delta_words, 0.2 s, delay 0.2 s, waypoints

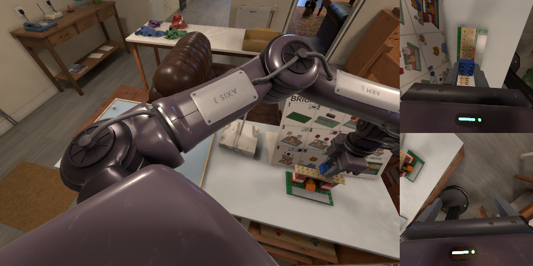R 513 283 -76, 4 100 1, 51 -1 -86, 110. L 424 502 257, 0 100 0, -28 0 -96, 30. Base. Head 54 50. Camera 635, 0 77 64, 100 1 0

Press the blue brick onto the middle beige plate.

R left 1 away 1 tipaway 0 L down 1 away 1 ccw 1 close 30 B500500500
